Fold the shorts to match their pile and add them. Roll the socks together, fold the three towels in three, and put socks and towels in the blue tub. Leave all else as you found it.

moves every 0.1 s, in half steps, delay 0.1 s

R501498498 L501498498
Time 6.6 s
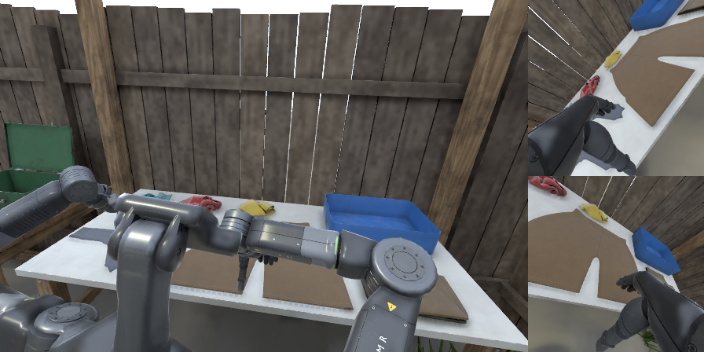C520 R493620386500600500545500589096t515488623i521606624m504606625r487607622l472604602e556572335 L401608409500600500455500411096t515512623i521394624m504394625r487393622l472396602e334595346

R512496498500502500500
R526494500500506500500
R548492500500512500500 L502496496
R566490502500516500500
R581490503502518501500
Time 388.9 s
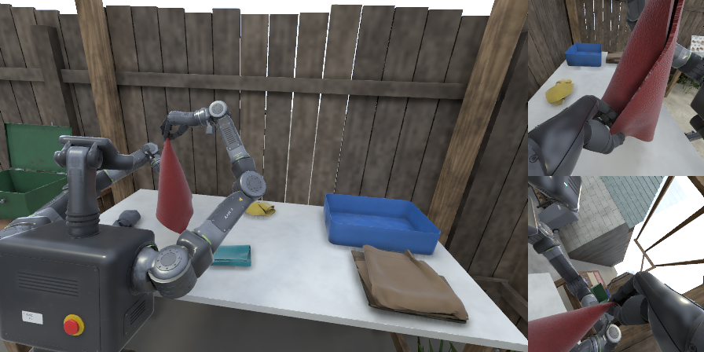C520 R406548478438575523423447465000t515541625i522552626m505550626r488547621l472549609e485579435 L395611489503576435400500495008t515464625i521440625m504442625r487440621l472442609e323601465

Lt500495500i500505500m500505500r500504500l501506500
Lt500494500i500505500m500505500r500504500l501506500
Lt500493500i500505500m500506500r500504500
Li500507499m500507499r500505500
Lt500497498i500508498r500505500
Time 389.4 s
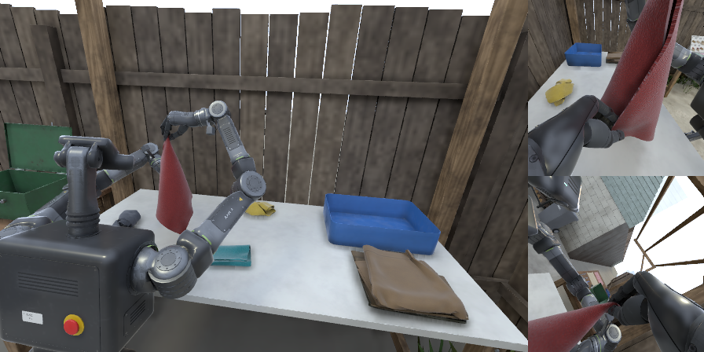C520 R406548478438575523423447465000t515541625i522552626m505550626r488547621l472549609e485579435 L395611489503576435400500495000t515461626i522444627m504447627r487447621l473451610e323601465

Lt500495498m500504498r500505500
Lt500481495i498508497m501506497
Lt502469490i498512495m501507496
Lt503461483i498518492m501510494
hold
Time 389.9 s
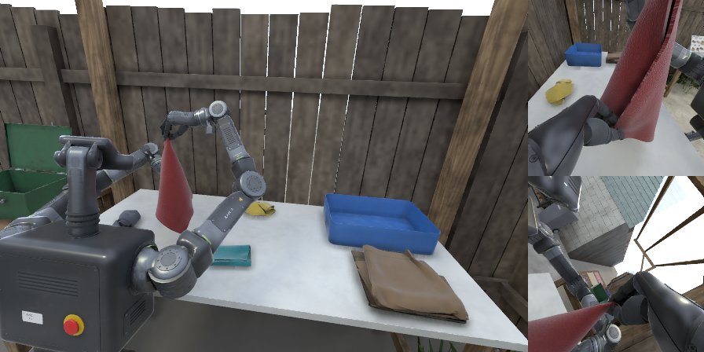C520 R406548478438575523423447465000t515541625i522552626m505550626r488547621l472549609e485579435 L395611489503576435400500495000t516459626i521445627m504448627r487453621l473452610e323601465

hold
hold
hold
hold
hold
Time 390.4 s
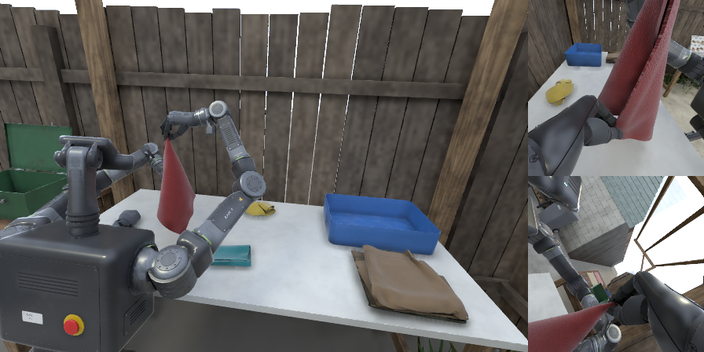C520 R406548478438575523423447465000t515541625i522552626m505550626r488547621l472549609e485579435 L395611489503576435400500495000t513459626i516445626m502449626r487453621l473452610e323601465

hold
hold
hold
hold
hold
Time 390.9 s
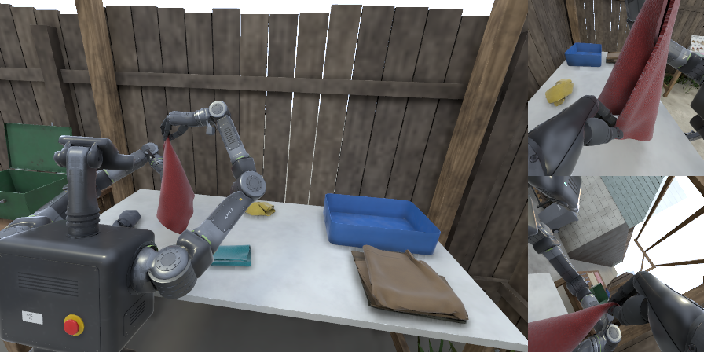C520 R406548478438575523423447465000t515541625i522552626m505550626r488547621l472549609e485579435 L395611489503576435400500495000t513459626i517445626m502448627r487453621l473452610e323601465

hold
hold
R504496500500504500500 L496492500503498499500
R511494505500508500500 L491486505507496499500
R518490510500514500500 L485478509513490499500
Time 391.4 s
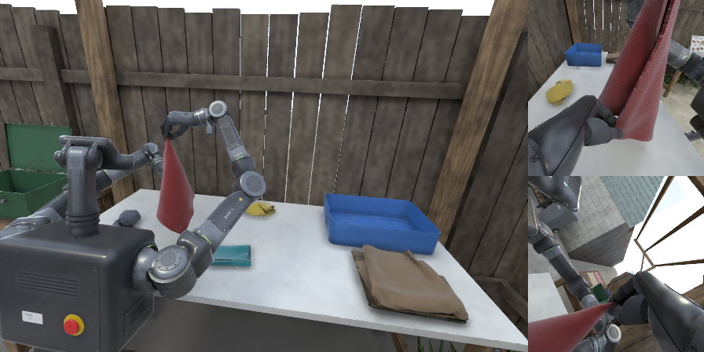C520 R406548478438575524423447465000t515541625i522552626m505550626r488547621l472549609e485579435 L395611489504576435400500495000t513459626i517445626m502448627r487453621l473452610e323601465

R522490514499518502500 L481476514517488501500
R527490518499522502500 L480470518520484500500
R530492521499524502500 L478466521520482500500
R531494524499526502500 L477466523522482498500
R529496523499526502500 L479468524522484498500
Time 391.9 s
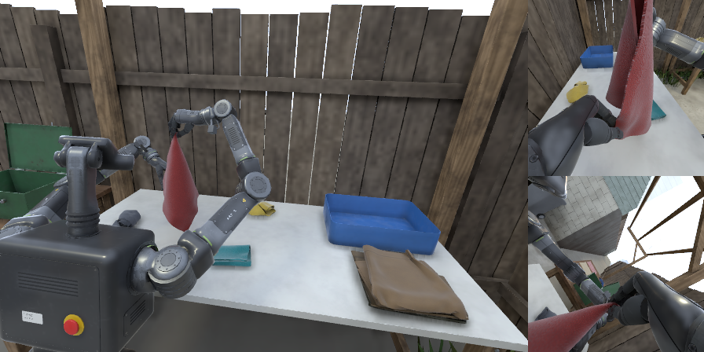C520 R413546483442574534418446480000t515541625i522552626m505550626r488547621l472549609e491579431 L390604495512585449402502482000t513459626i517445626m502448627r487453621l473452610e315595463

R529498525499526502500 L481468525522482498500
R526498526500526500500 L484468524522482498500
R525500528500526500500e519496480 L484470524522482498500
R523502527499526502500 L486472524522482498500
R523504527499526502500 L487474527522482498500
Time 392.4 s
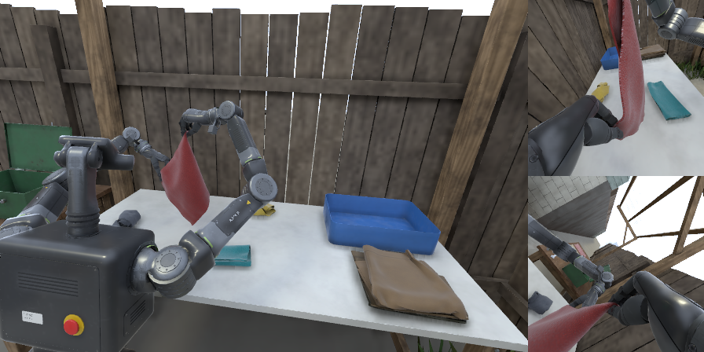C520 R420546490450574545417445498000t515541625i522552626m505550626r488547621l472549609e495578428 L386598502518592466405508470000t513459626i517445626m502448627r487453621l473452610e310592460

R521506528499524502500 L489476526522482498500
R520506530501524503500 L490478528522482498500e484482491
R519508532501526503500 L491476527522482498500
R519510532499526502500 L491478527524482499500
R519512532499526502500 L491480527524482499500
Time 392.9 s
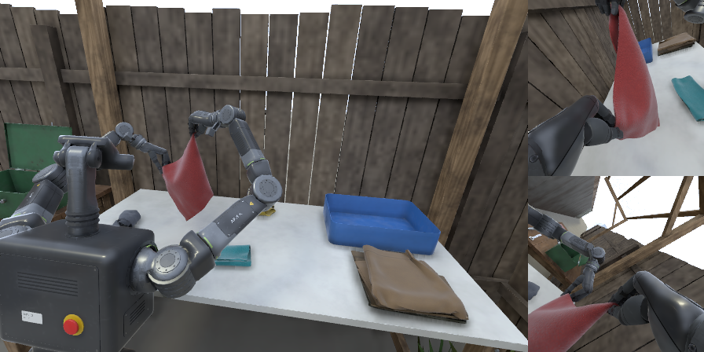C520 R426549500460573555420443518000t515541625i522552626m505550626r488547621l472549609e499578424 L384592511523597490412517456000t513459626i517445626m502448627r487453621l473452610e304587457

R518514534499526502500 L492482529522482498500
R518516534500526500500 L491482531522482500500
R518520536500526500500 L491482531522482500500
R520520536499526502500e502492494 L493482532522482498500
R519522538499524502500e503496493 L495484533522482498500
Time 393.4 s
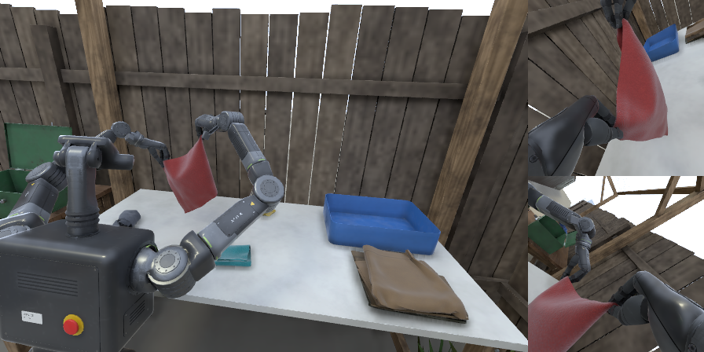C520 R431553508471573562426443534000t515541625i522552626m505550626r488547621l472549609e500578423 L382588519523597511418525448000t513459626i517445626m502448627r487453621l473452610e302586456

R519524538501526503500 L495484533522482498500
R516528539501526503500 L494484534522482498500
R515530541499526502500 L496486535522482498500
R515532543499524502500 L496486535524482499500e499492497
R516536546499526502500 L497488538524482499500
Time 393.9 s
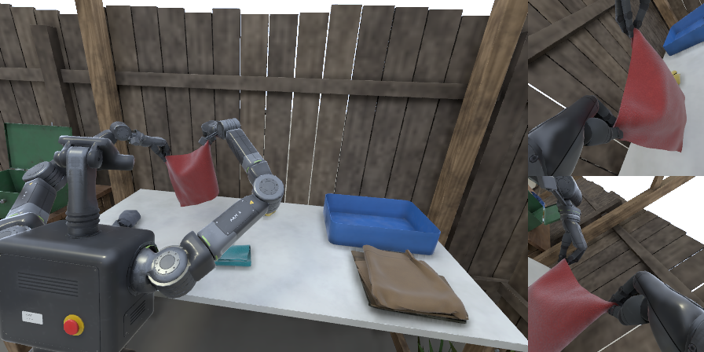C520 R437561520485574566437442551000t515541625i522551626m505550626r488547621l472549609e500577422 L381584530521592534428538441000t513458626i517445626m502447627r487453621l473452610e300585455

R516538546500526500500 L497488538522482498500
R514538545500526500500 L502490538522484498500
R513542547499526502500 L501490539522482498500
R512544548499526502500e478502521 L503492540522482498500
R511542546499524502500e479504519 L504492536522484498500
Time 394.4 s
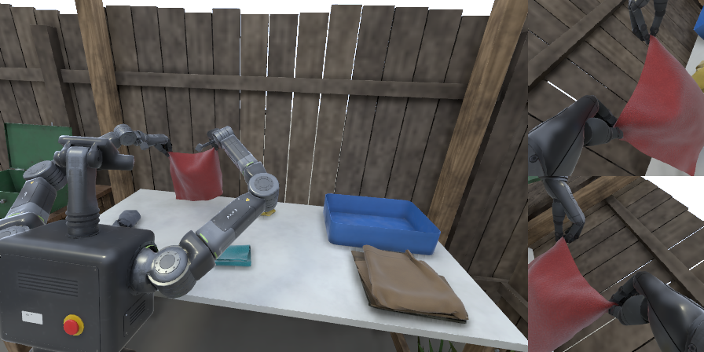C520 R441572533499574567451441564000t514541625i522551626m505550626r488547621l472549609e496577426 L380582541515583554438550440000t513458626i517445626m502447627r487453621l473452610e302584456

R507536540502522501500e477508523 L504492532520486500500
R507530531502518501500e482508518 L503492525515488500500
R504524521500512500500 L503496519511490500500
R502508510 L502494510
hold
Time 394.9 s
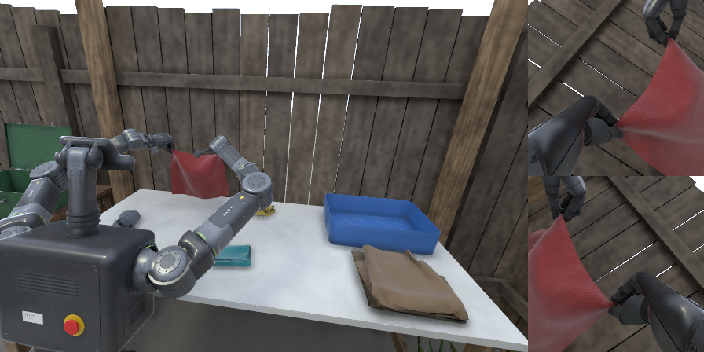C520 R443580541508574567461441571000t514541625i522551626m505550626r488547621l472549609e493578429 L381580549509575565444558441000t513458626i517445626m502447627r487453621l473452610e305585457

hold
hold
hold
hold
hold
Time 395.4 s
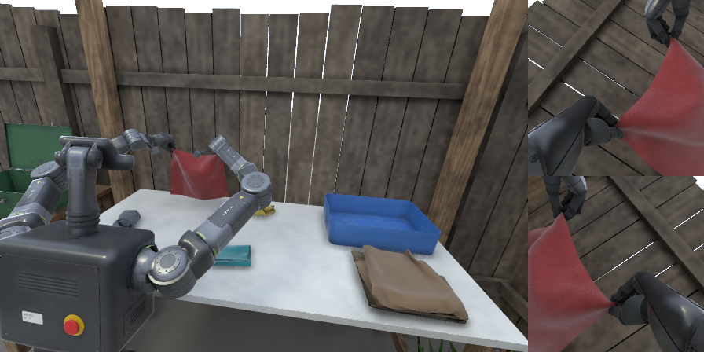C520 R443580542509574566461441571000t514541625i522551626m505550626r488547621l472549609e493579430 L381580549508575566445559441000t513458626i517445626m502447627r487453621l473452610e305585457

hold
hold
hold
hold
hold
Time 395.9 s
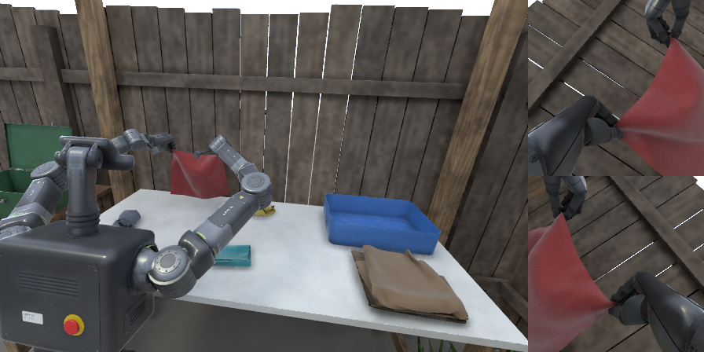C520 R443580542509574566461441571000t514541625i522551626m505550626r488547621l472549609e493579430 L381580549508575566445559441000t513458626i517445626m502447627r487453621l473452610e305585457

hold
hold
hold
hold
hold
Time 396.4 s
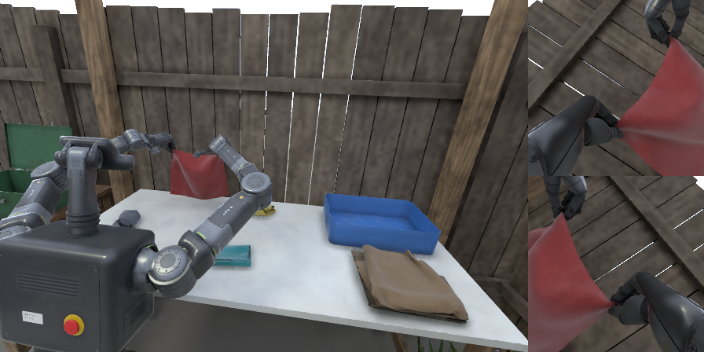C520 R443580542509574566461441571000t514541625i522551626m505550626r488547621l472549609e493579430 L381580549508575566445559441000t513458626i517445626m502447627r487453621l473452610e305585457

hold
hold
hold
hold
hold
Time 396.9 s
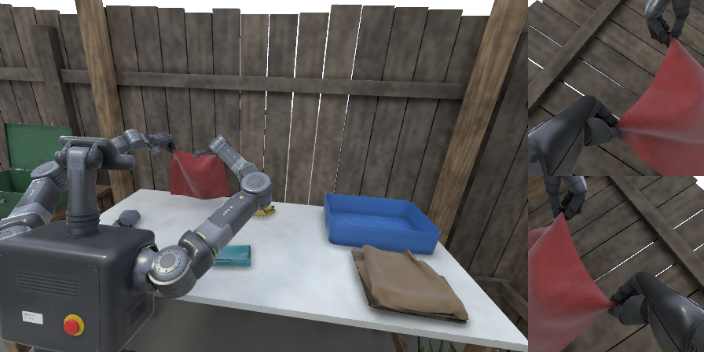C520 R443580542509574566461441571000t514541625i522551626m505550626r488547621l472549609e493579430 L381580549508575566445559441000t513458626i517445626m502447627r487453621l473452610e305585457

hold
hold
hold
hold
hold
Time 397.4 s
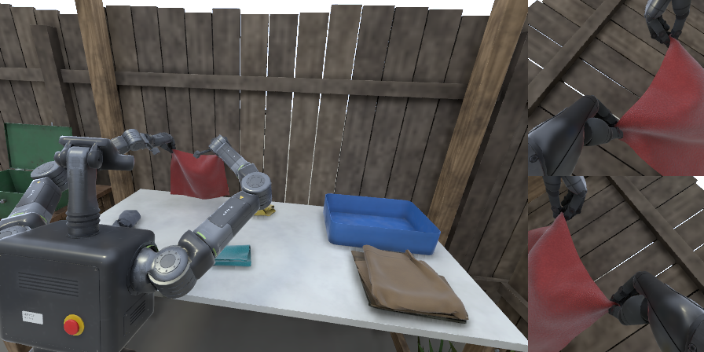C520 R443580542509574566461441571000t514541625i522551626m505550626r488547621l472549609e493579430 L381580549508575566445559441000t513458626i517445626m502447627r487453621l473452610e305585457

hold
hold
hold
hold
hold
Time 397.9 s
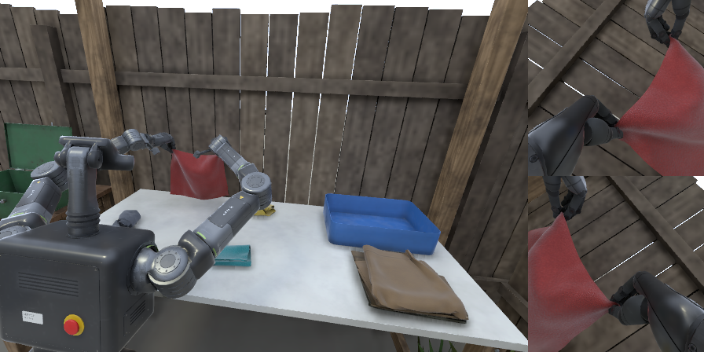C520 R443580542509574566461441571000t514541625i522551626m505550626r488547621l472549609e493579430 L381580549508575566445559441000t513458626i517445626m502447627r487453621l473452610e305585457

R501508498 L499508497
R501520498497502501500 L499520497
R503536499 L496536498498500499500e493514501
R502542496497500501500 L496544498
R502546494497500501500 L495548496496500500500
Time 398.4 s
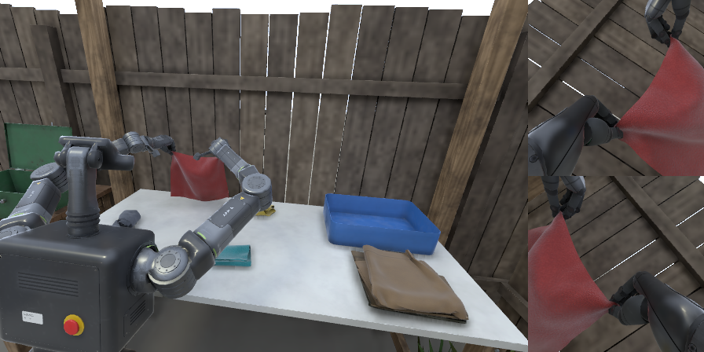C520 R444584542509575565462442572000t514541625i522551626m505550626r488547621l472549609e493580430 L381584549508575566445558440000t513458626i517445626m502447627r487453621l473452610e304587457

R503548493496500500500 L497548492496500500500
R501546487494500500500 L496544488496500500500
R500542480494500500500 L498542480495500502500
R494538467493500501500 L496538468493500501500
R496536457493500501500 L494536458493500501500
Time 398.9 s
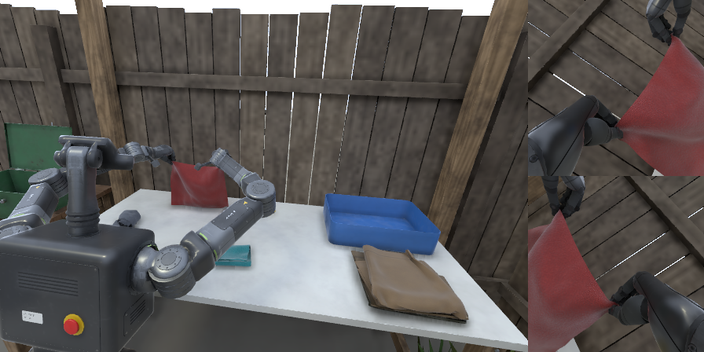C520 R444598539508578562462445574000t514541625i522551626m505550626r488547621l472549609e498586429 L380598547508578562444555438000t513458626i517445626m502447627r487453621l473452610e299593456

R494536452493500501500 L492536451494500500500e472510488
R496536453493500501500e523510481 L492536451493500501500
R493536454493500501500e517506485 L494536456493500501500
R494534456491500501500 L495536459491500501500
R495538459491500501500 L494538458489500500500
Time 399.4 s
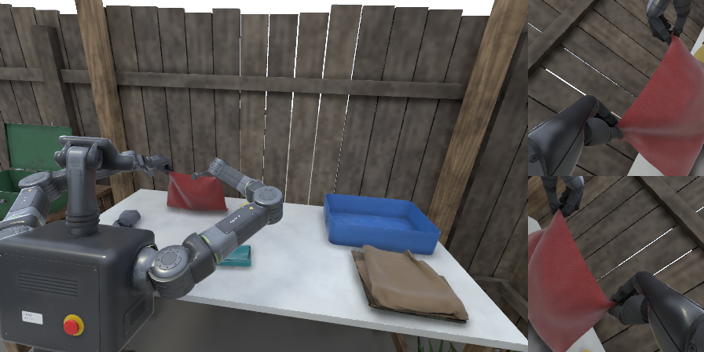C520 R442607528507581558463449577000t515541625i522551626m505550626r488547621l472549609e503589424 L378608536507581558444551435000t513458626i517445626m502447627r487453621l473452610e292596453

R495538459488500502500 L495536459488500502500
R495536459490500502500 L495536459490500502500
R494534458491500501500 L496534457490500502500
R494536458491500501500 L494534456491500501500
R494534458489500500500 L494534458491500501500
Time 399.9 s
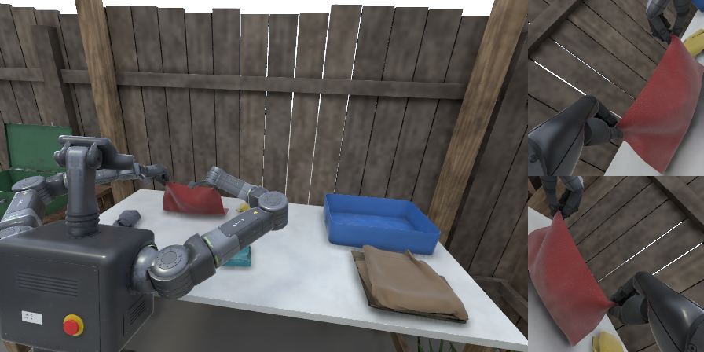C520 R441617517507586551463455581000t515542625i522551626m505550626r488547621l472549609e507592421 L377617525506586550444545431000t513458626i517445626m502447627r487453621l473452610e288599451

R494536456488500502500 L494536458491500501500
R496534457488500502500e509502489 L494534458490500502500
R496532457488500502500 L496532457488500502500
R494530456488500502500 L497532455487500501500
R494534456487500501500 L494532456487500501500
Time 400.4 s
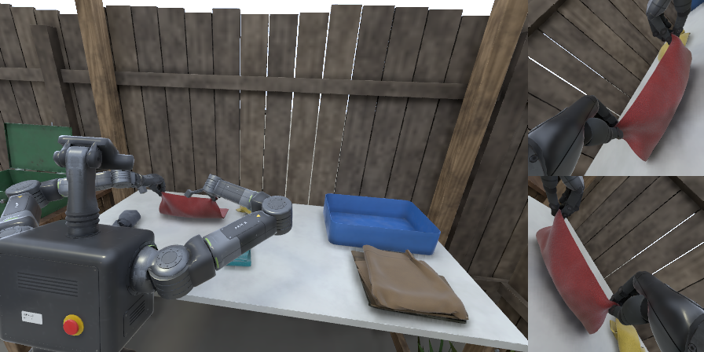C520 R440627507506590543464462585000t515542624i522551626m505550626r488547621l472549609e510594417 L375627515506590543443538427000t513458626i517445626m502447627r487453621l473452610e284602448

R494532458487500501500 L494530456486500503500e490498492
R494530456486500503500 L494532456486500503500
R495530455486500503500 L494530456486500503500
R495532455484500502500 L495532455484500502500
R494530456485500500500 L494528456484500502500
